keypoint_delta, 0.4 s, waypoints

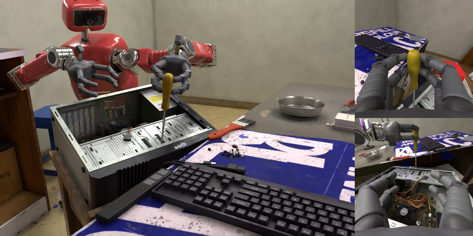R -240 237 1017, 76 31 -57, -63 13 -77, 70, tips 18 -43 146, 18 43 147, -18 43 147, -18 -43 147. L -29 194 825, -17 23 -96, -98 -14 14, 19, tips 19 17 145, 18 -18 145, -18 -16 146, -18 17 146. Camera 1104, -1 33 94, 100 2 0

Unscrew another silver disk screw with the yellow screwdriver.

R500500500503499504497500497t500499501i500500500m500500500r500500500 L525503495471493513439491508t499474487i499537479m499538478r499463479
